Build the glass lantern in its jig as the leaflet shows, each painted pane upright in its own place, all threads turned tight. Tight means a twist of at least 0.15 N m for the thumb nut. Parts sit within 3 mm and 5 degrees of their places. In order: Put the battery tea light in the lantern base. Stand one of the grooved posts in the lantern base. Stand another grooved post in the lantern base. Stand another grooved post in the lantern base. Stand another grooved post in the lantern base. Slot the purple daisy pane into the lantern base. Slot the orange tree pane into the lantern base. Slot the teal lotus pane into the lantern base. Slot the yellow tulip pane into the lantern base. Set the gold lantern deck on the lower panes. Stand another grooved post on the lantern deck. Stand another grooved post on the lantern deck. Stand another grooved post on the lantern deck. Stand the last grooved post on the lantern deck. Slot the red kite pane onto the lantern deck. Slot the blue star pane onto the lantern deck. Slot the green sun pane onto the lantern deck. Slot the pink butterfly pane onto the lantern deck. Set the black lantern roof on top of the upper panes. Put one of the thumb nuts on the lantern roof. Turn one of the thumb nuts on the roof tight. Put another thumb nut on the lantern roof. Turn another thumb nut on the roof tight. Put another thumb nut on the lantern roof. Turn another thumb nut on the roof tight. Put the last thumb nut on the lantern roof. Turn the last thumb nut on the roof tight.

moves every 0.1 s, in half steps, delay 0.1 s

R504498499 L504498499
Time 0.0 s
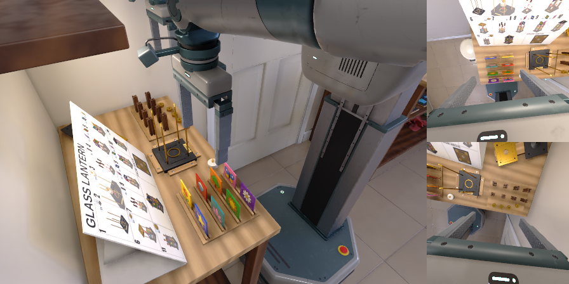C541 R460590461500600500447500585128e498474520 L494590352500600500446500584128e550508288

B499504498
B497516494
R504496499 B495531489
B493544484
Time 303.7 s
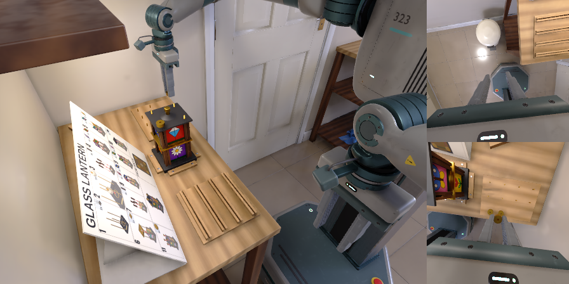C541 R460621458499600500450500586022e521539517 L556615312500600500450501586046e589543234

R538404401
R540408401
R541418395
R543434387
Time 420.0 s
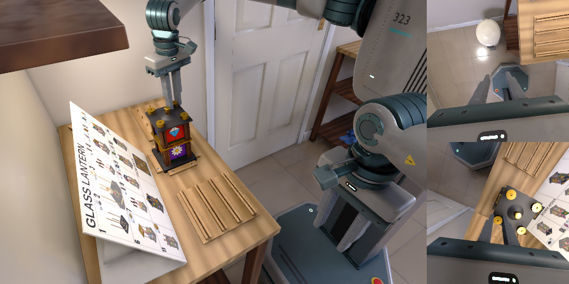C541 R469613423500600500419500442023e504536500 L556615312500600500450501586046e589544235

R502498498500642500500
R502498498500642500500e496500496
R502498498500642500500
R502498498498644500500
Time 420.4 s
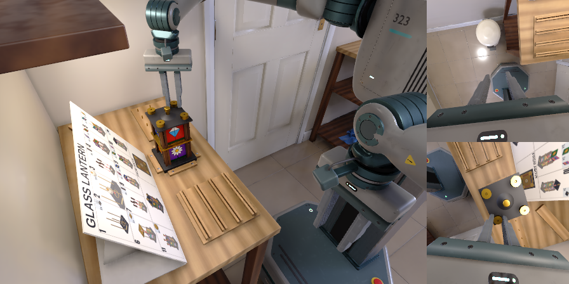C541 R469613423500600500402500521023e504537500 L556615312500600500450501586046e589544235

R502498498498644500500e498496496
R502498498498642500500
R502498498500642500500
R502498498500642500500
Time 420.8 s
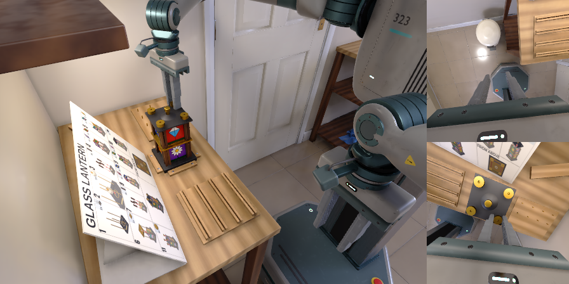C541 R469613423500600500441500580023e504536500 L556615312500600500450501586046e589544235

R502498498500644500500
R502498498500644500500e496498496
R502498498500644500500
R502498498500642502500
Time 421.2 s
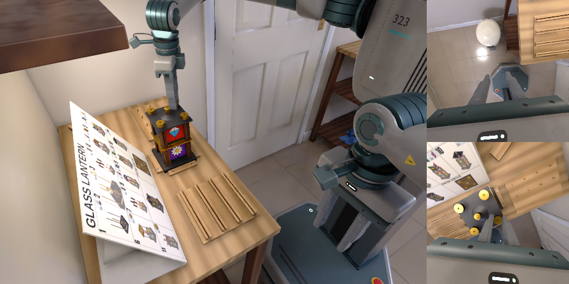C541 R469613423500600500529500596023e504536500 L556615312500600500450501586046e589544235

R502498498500642502500
R502498498500642502500e498500498
R502498498498644500500
R502498498498636500500
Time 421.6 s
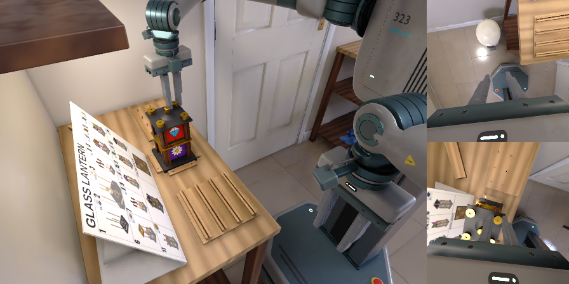C541 R469613423500600501590500543023e504537500 L556615312500600500450501586046e589544235

R502498498498598502500
hold
hold
hold
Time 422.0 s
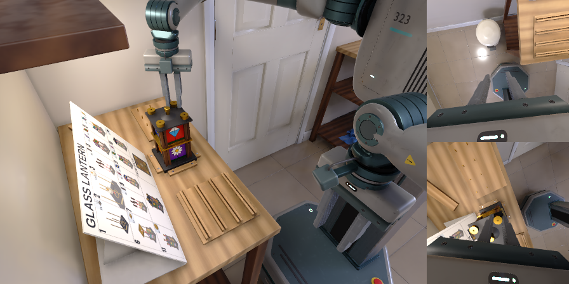C541 R469613423500600500600500492023e504537500 L556615312500600500450501586046e589544235

hold
R502498498500500500500
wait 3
R502498500500454500510e496494496 Le500504500
R502498500500408500508
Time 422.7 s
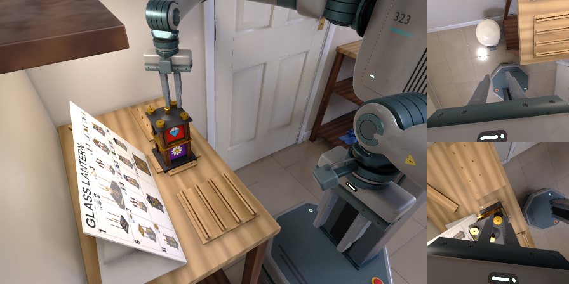C541 R469613423500600500600500497033e504537500 L556615312500600500450501586046e589544235

R502498500500372500500
R504498500500360500500
R504498500500358500500e497496494
R504498500502356500500
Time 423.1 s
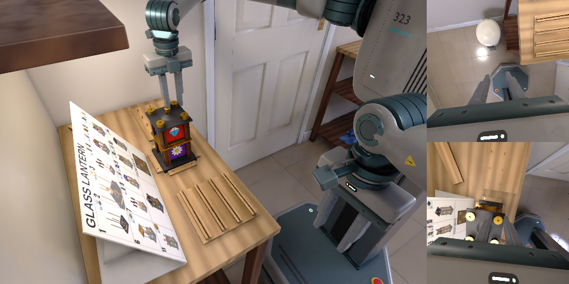C541 R469613423500600500574500567031e504537500 L556615312500600500450501586046e589544235

R502498498502356502500
R502498498500356500500
R502498498500356500500e498498498
R502496500500356500500 Le500496500
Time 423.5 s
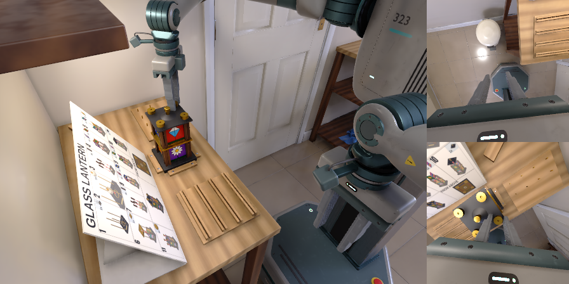C541 R469613423500600500500500600031e504537500 L556615312500600500450500586046e589544235

R502496500500356502500
R504498500502356500500
R504498500502356500500
R504498498502364500500
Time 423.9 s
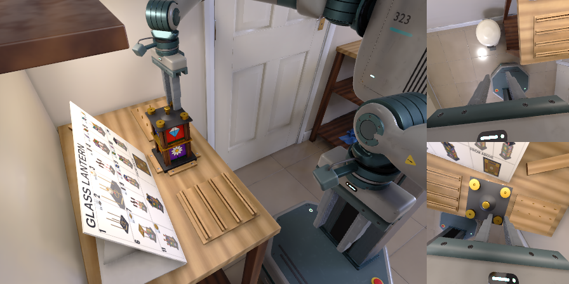C541 R469613423500600500426500567031e504536500 L556615312500600500450500586046e589543235

R502498498500402500500
hold
hold
hold
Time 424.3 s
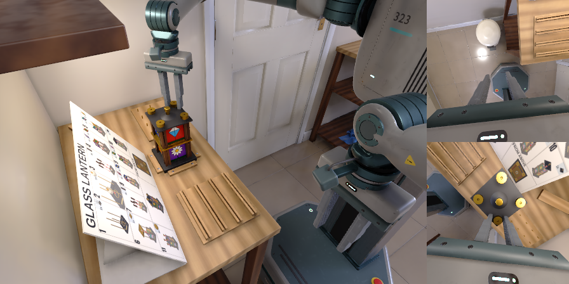C541 R469613423500600500405500530031e504537500 L556615312500600500450500586046e589543235

hold
hold
R502498500500546502482e498494496
R502498500500592502500
R502496500500628500500
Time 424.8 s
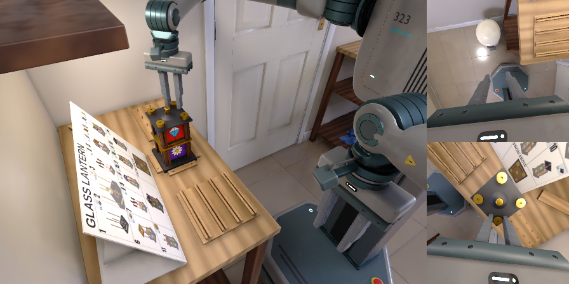C541 R469613423500600500406500535022e504537500 L556615312500600500450500586046e589543235

R502496500500640500500
R502496500500644500500e496498496
R504496500500638500500
R504496498500614500500
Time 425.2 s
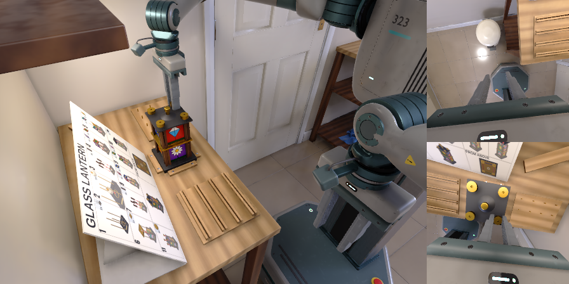C541 R468613423500600500466500594022e504537500 L556615312500600500450501586046e589543235

R504498498500464500500
hold
hold
hold
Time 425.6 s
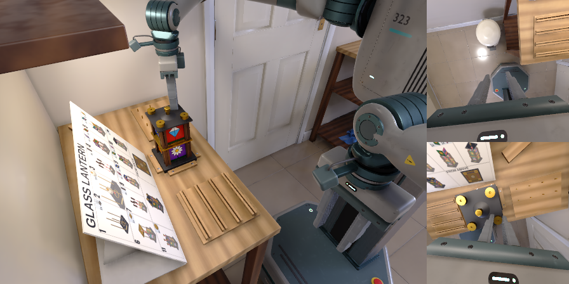C541 R469613423500600500471500596022e504537500 L556615312500600500450501586046e589543235

hold
R502498500500512500500
R502498500500532500500
R502498500500546500500
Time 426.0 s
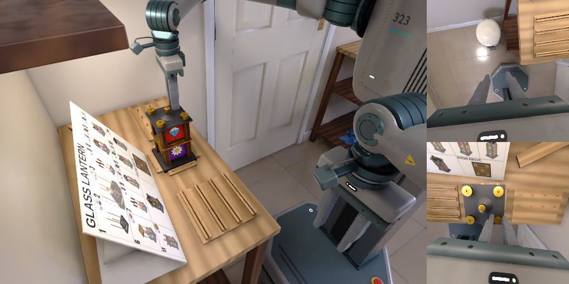C541 R469613423500600500464500593022e504537500 L556615312500600500450501586046e589543235

R502498500500550500500
R502498498500536500500
hold
R502498498500510502500
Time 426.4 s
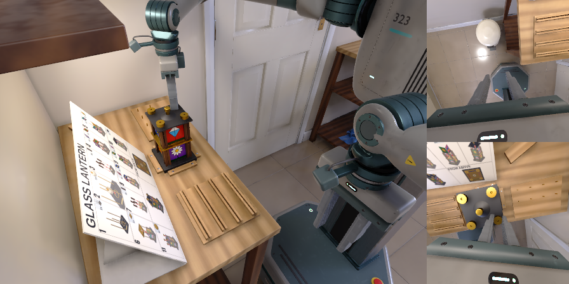C541 R469613423500600500486500599022e504538500 L556615312500600500450500586046e589543235

hold
hold
hold
R502498498500502500512
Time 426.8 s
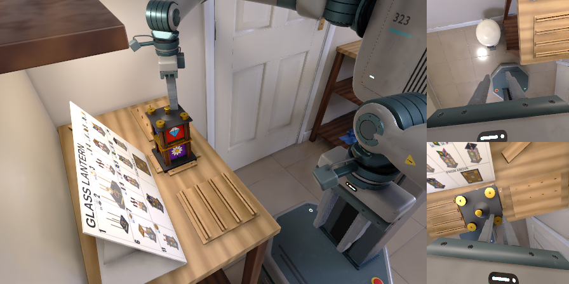C541 R469613423500600500488500599022e504538500 L556615312500600500450501586046e589543235

hold
R502498500500502500500
R504496500
hold
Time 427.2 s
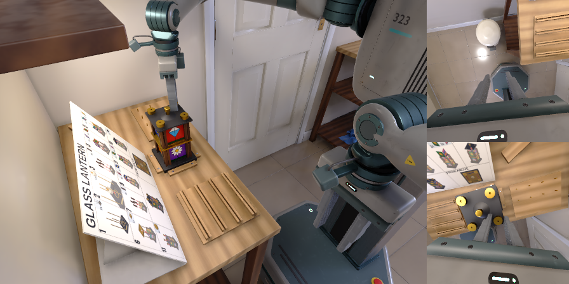C541 R468613423500600500489500599034e504538500 L556615312500600500450500586046e589543235

hold
hold
R502474498
R500450504e500480498
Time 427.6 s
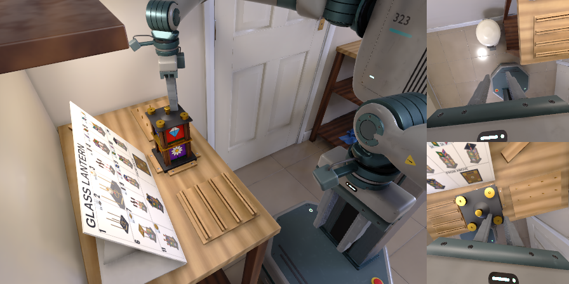C541 R469612423500600500489500599034e504537500 L556615312500600500450501586046e589543235

R486434527500494500500e511476513
R467438555500486500500e520480524
R449466584500480500500
R437498603500474500500 L502498500
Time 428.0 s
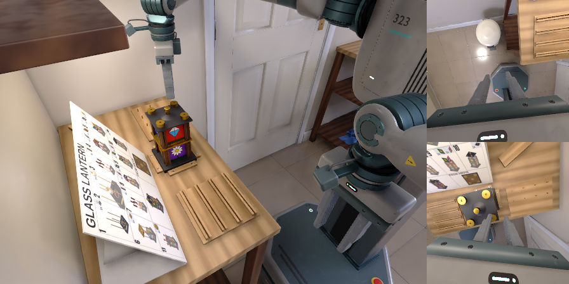C541 R464603431500600500483500599034e508534504 L556615312500600500450500586046e589544235

R432526613500472500500
R430538617502472500500
R428544616502472502500
R430544615502472502500
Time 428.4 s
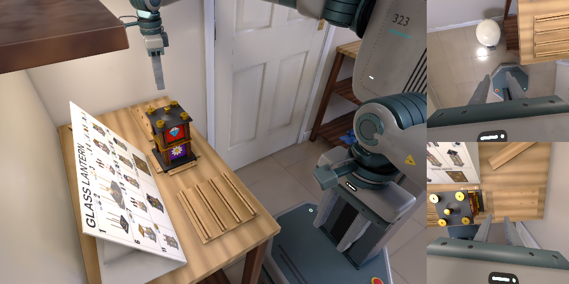C541 R453608447501600499469501595034e512536508 L556615312500600500450501586046e589544234

R432544613502472502500
R437542605502474502500e502508502 Le500502498
R447534588502478502500e494504496
R460524565502484502500
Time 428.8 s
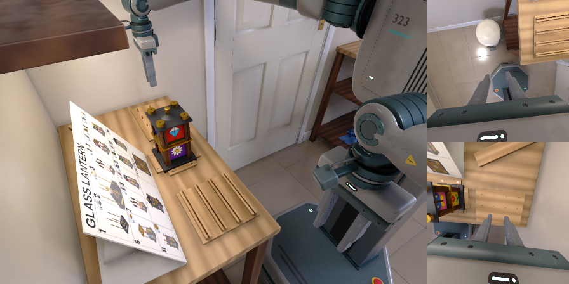C541 R442615466501600500455501589034e514539511 L556615312500600500450500586046e589544234

R477512536
hold
hold
R502498500
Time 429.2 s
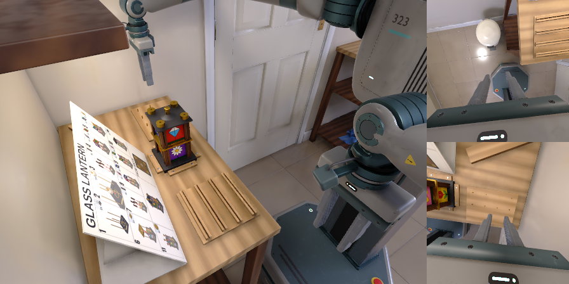C541 R438618472500600500450500586034e513540510 L556615312500600500450500586046e589544234

hold
hold
hold
hold
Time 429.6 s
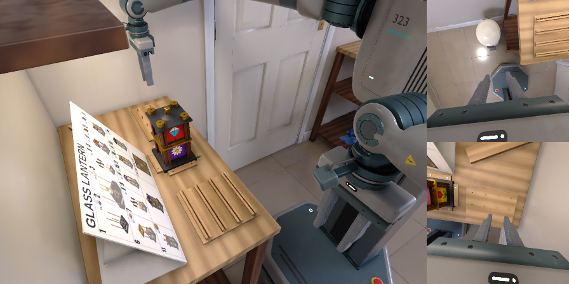C541 R438618472500600500450500586034e513540510 L556615312500600500450501586046e589544234

hold
hold
hold
hold
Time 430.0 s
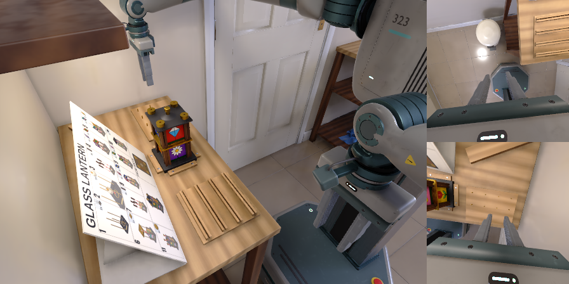C541 R438618472500600500450500587034e513540510 L556615312500600500450501586046e589544234

done
